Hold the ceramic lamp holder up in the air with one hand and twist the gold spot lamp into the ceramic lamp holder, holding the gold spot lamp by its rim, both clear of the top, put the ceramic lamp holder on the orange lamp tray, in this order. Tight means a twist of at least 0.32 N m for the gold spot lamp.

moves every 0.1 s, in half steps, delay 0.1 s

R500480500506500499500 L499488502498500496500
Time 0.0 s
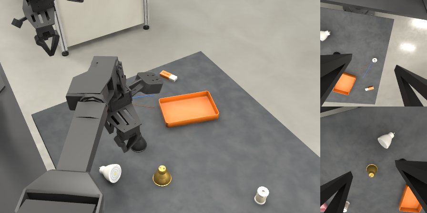C547 R478658370500600499449501586066 L430633427499600500449499586066

R506484499506496502500 L500494503501498496500
R513494500505490507500 L502506504505496497500
R525502498505480512500 L505518507510490498500
R538508495506470518500 L507528511514488496500
R546514494507464519500 L510536513517484496500
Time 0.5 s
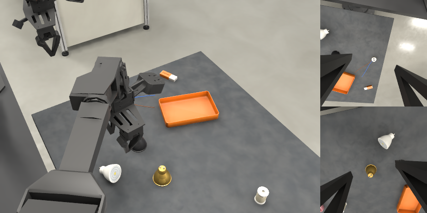C547 R479659370496600499443498582066 L431635427500600503447497585066

R551518495511462522500 L513540513519484495500
R551522495512462523500 L513542513521484494500
R551522495513462521500 L514542512521484494500
R548522496516464521500 L514542512522486492500
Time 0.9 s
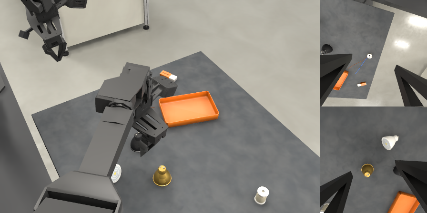C547 R487662370484599501427487567066 L432641430501599513439490579066

R545520496519464521500 L514540512522486492500
R542520496520464519500 L513540513522488492500
R541520498523464519500 L514542514523488491500
R540520499524464518500 L514542514522488489500
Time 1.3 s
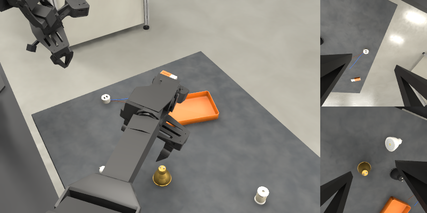C547 R494666369472596506416472546066 L435648432503596526432483571066

R537520499524464518500 L514542514523488488500
R534520500527466517500 L511540515523490488500
R531520500528466516500 L511540515523490488500
R530520501530468514500 L513540516523492485500
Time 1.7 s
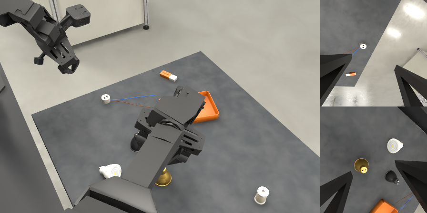C547 R499669369462592511412461526066 L436654434506593536426479564066

R530520501531468513500 L514542514523494485500
R527520502534468512500 L516542516521494484500
R529520503535470511500 L516542516521496484500
R527520502536470509500 L517542517523496482500
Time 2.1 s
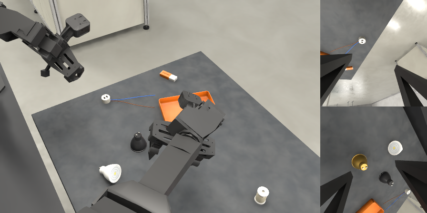C547 R503673369453587517412452501066 L438661436510587547422478558066

R526520503538472508500 L516542518523498482500
R524520502538472508500 L516542516521500481500
R523518504539474506500 L517542514521502481500
R520518504540474505500 L517542514519502480500
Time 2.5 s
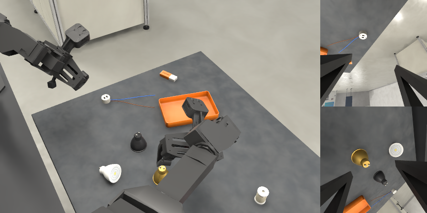C547 R507677369446580525416451476066 L441668439517580557418479554066

R519518505541476503500 L517542514518504478500
R515518504540476502500 L517542514518506478500
R513518503541478500500 L517544514516508477500
R512518505541478500500 L517546514515508476500
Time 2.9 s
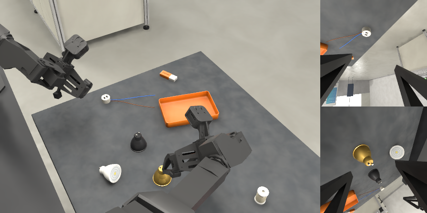C547 R509681369440573533422457454066 L443674441526572565416483552066

R512520505543480499500 L517546514512510476500
R511520506543482499500 L517546517509512476500
R509518505544482497500 L519546521508512475500
R508518506544482495500 L519546521505512475500
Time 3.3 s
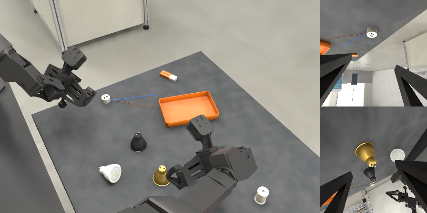C547 R511685370436564542430473434066 L446683444539563567417492555066

R506520508545484493500 L520544519501514477500
R504520508540486492500 L518540515498514480500
R502518507536488494500 L515536513497512485500
R501514508527492496500 L514528509498508490500
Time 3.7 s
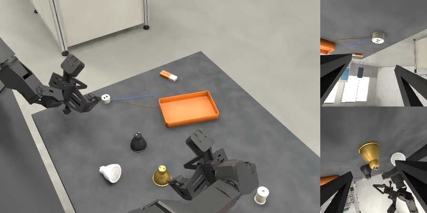C547 R511688371434558548436490424066 L448689446549558565420501559066

R498510514518494497500 L515518504498504493500
R500506516 L514510502
R500500513
hold
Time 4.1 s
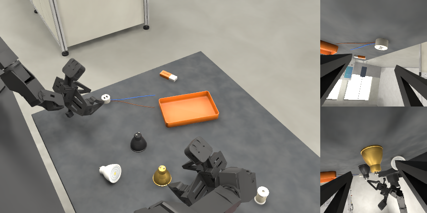C547 R511692371433554550439496421066 L450692447552557563421504561066

hold
R503488513505500497500 L508496499
R499492517507498498500 L503502505
R492498522507496498500 L500510516497498497500
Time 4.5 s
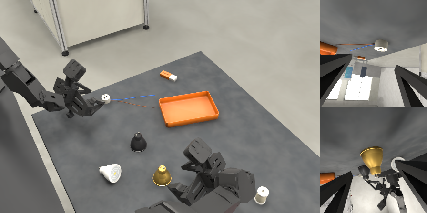C547 R510692372432554550439497421066 L450693447552557563421504561066

R481506529 L503522528
R472510534504494498500 L508530538494496498500
R465514539504494498500 L520534542493496496500
R462514539504494498500 L529532540493496496500
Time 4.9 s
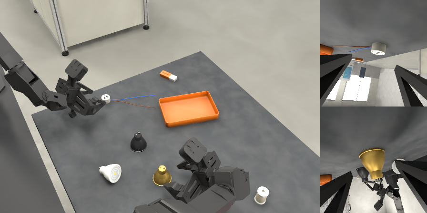C547 R506695375431554548441497419066 L451697452552558563420507559066

R468516536 L529528534494498495500
R476514529506496499500 L529524524495498496500
R488510521 L525516513
R496508517 L519512505498500496480
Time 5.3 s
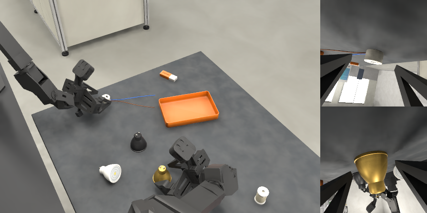C547 R501700378429553546444497418066 L454703457551560562419509558066

R501502514 L514508502
R504500514 L511504499
hold
hold
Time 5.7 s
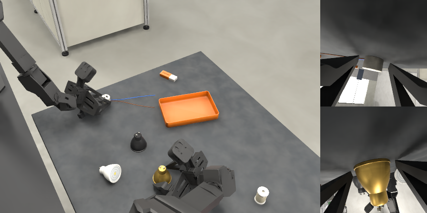C547 R501701378429553546444497418066 L454704457551559562419509558046

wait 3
R506472508504502495500
R509460505505504494500
R509474508504504495500
R509490508504502495500
R509492508
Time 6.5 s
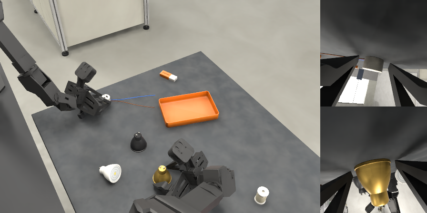C547 R501701378430553547443496418066 L454704457551559562419509558046

R509494508
hold
hold
R509474508
R511460506506500492500
R509474505505500494500
R508488506505500497500
R506492505
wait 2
R506492505504502498460 L510494498500500497460
R506492505504502498460 L510494498500500497460
R506494505503502497460 L510494498500500497471
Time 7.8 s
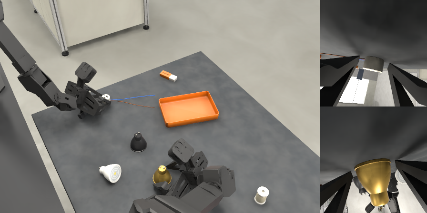C547 R501701379430553547443497418051 L454704457551559562419509558027

R506494505503502497490
R506494505503502497490
R506494505503500497490
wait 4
R506454505508500494500 L510464498498500490500
R505418507511502493500 L511434499494502485500
R505388509504508501500 L513404497500510484500
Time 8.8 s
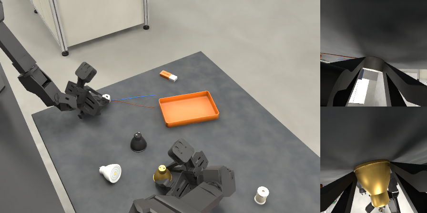C547 R501701378430554547443497418049 L454703457552559562419510558027

R508366515498514509500 L511382496507518485500
R504368514489518519500 L511384493518526491500
R500378510482518524500 L510390488524530494500
R495384509480518525500 L508398484527532496500
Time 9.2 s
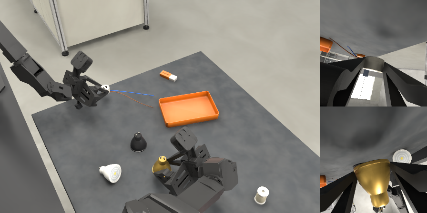C547 R501690379428551548437482425049 L456690456560554560426507567027

R489386507478516523500 L507404480527534496500
R485390503478516523500 L508410475527532496500
R477394499476514522500 L509414471527532496500
R473398495475514524500 L510418466527532496500
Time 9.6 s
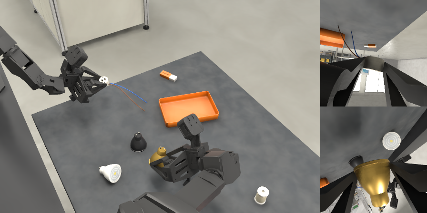C547 R499681378425548545435458437049 L456680453569547556439495579027

R466402490472512524500 L509420461527532496500
R462404484471510525500 L509422455527532496500
R457404483468510526500 L511424449528532495500
R454404483470508524500 L513424443526532493500
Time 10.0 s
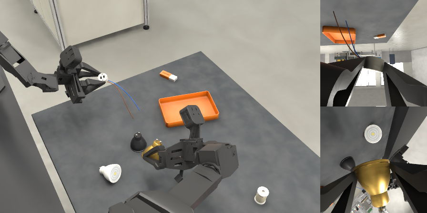C547 R494673376421545541439436453049 L458673447577540550454481587027

R452404483468508523500 L514424436528532492500
R448404481468506520500 L516426430526532490500
R444406480468504520500 L516428425526532490500
R440408479466502519500 L518442422528532492500
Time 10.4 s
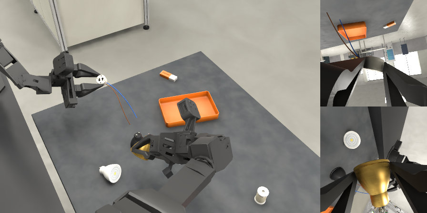C547 R487665373417543535447419473049 L459668438584534542470466589027

R437410476466502519500 L518456419531532494500
R435412475465500517500 L519460417531532494500
R432412472463500516500 L520462413531532494500
R429414472464498515500 L521460409529532493500
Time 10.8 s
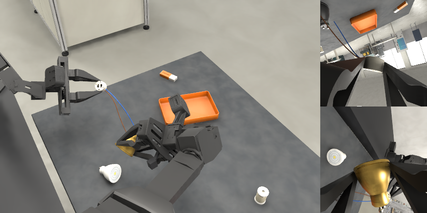C547 R478658370412540526457410495049 L461664426591528532485451586027

R426416473463498513500 L520456404529530490500
R428414474464496512500 L516458402530530489500
R430412478464496509500 L513458399531530487500
R433416478465496507500 L513458399531528487500
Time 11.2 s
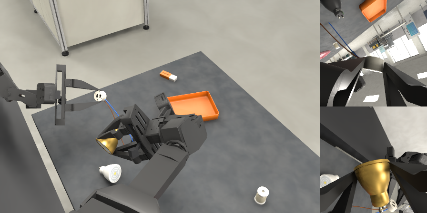C547 R468652366409538515465408519049 L463660412596521520497437578027

R434420482466496506500 L513458399531528487500
R440436484465494505500 L515460401531526484500
R446452489462494505500 L515460403531524484500
R451460493461494504500 L513462407532522483500
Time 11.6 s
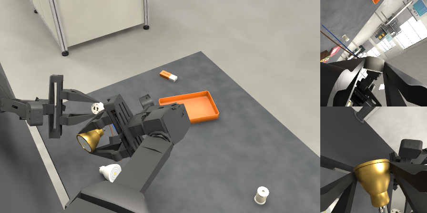C547 R459646364407537504468415542049 L465656398599513510504424565027

R456466497459496502500 L510462412532520483500
R463476501459496502500 L509464427530518486500
R470480501463498501500 L507466441524514486500
R478484505473498501500 L506470455517510488500
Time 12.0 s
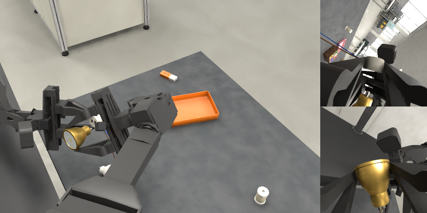C547 R453644363407536494468428561049 L466653386600507502505413549027

R485484508484498500500 L504472464509508489500
L502474476
hold
hold
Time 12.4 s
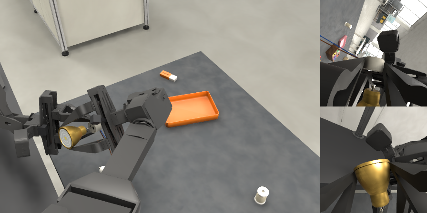C547 R452644364407536491467433567049 L466652383600505499505411545027

hold
hold
R503490505507498504500 L501470496
R509496510511498506500 L498462499496500492500
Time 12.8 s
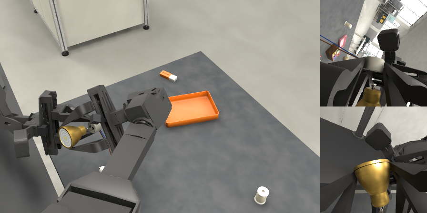C547 R452644364407536490467433567049 L466652383600505499505411545027

R514498514511496506500 L498460499
R517498514509498505500
R512494510507498504500
hold
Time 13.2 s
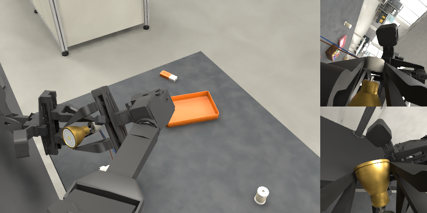C547 R454646366406534490468431565049 L466652383600504499504410544027

hold
hold
R500478500509498502500 L498462496496502492500
R500472497512498502500 L495462493498502493500
R500470500510500500500
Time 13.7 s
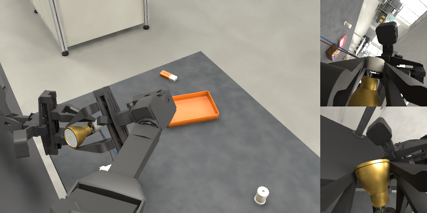C547 R454646366406533490468430564049 L466652382600504498504410544027

R500472503508502499500 L495464493495502493500
R500474503506504499500 L495464493492502494500
R500474503504504498500 L495464493
R500474503501506498500 L494464492489502494500
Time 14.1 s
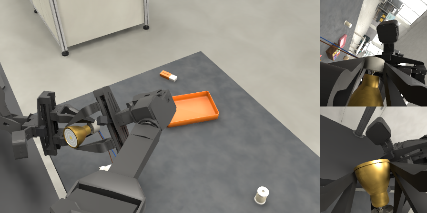C547 R454646366406533490468430564049 L465652382600504498505410544027

R500474503500506497500 L492464488489502494500
R500474503500506497500 L492464488489504494500
R500474503501504498500 L492464491489502494500
R499472502 L494464492
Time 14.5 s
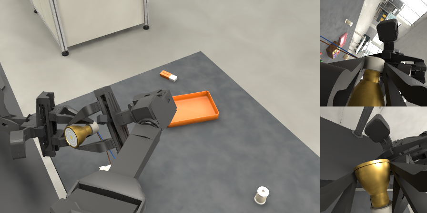C547 R454646366406534491469433567049 L465652381600504497505412546027

hold
hold
hold
hold
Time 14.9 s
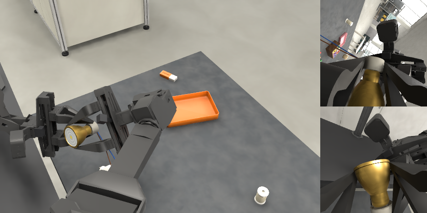C547 R454646366406534491469434568049 L465652381600504497505412547027

hold
R501466498515504504500 L498470493495500491500
R501460498524506509500 L501476496493498489500
R501458498532510518500 L501478496492498485500
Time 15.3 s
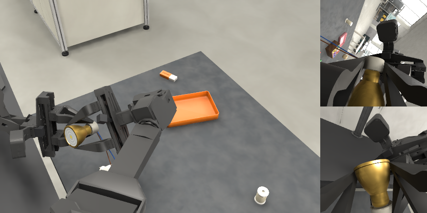C547 R454646367405532492471431567049 L465652381600503498504412548027

R504458498536514522500 L502480494488496483500
R504458498539516528500 L502480494487496481500
R504460498541518529500 L501480493485494480500
R506474502537520531500 L501480493485494480500
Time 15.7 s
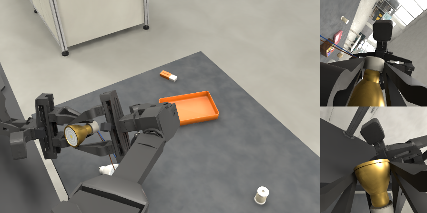C547 R454646367402518502486419557049 L465652382600496501497414551027

R508486506533520532500 L501478493484494479500
R508486506532518534500 L501476493484494479500
R507484504533518535500 L501476493484496479500
R507486504533518535500 L499478492485496480500
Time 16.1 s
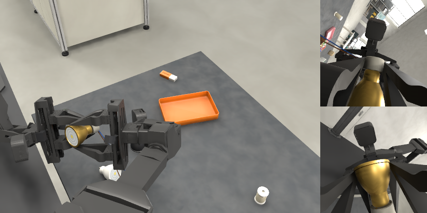C547 R455645368401500513505410544049 L465652382599488505487418557027

R507486501532516534500 L500478490485496480500
R504486501528514531500 L500478490486496483500
R503488500525512526500 L500478490487496484500
R500488500521510522500 L498478490489498485500
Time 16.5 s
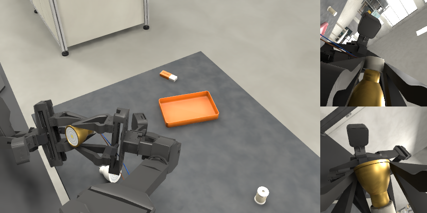C547 R455645368404481519524407528049 L466652382598481510479423561028

R500488500516508516500
L498478490492500491500
R497490500
hold
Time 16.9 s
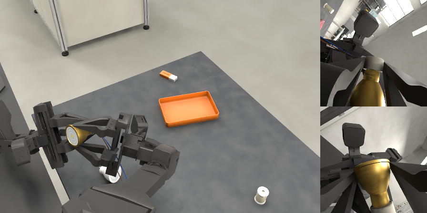C547 R456644368405476520528407523049 L465651382597480511477425562027

hold
L498480490497502495511
hold
hold
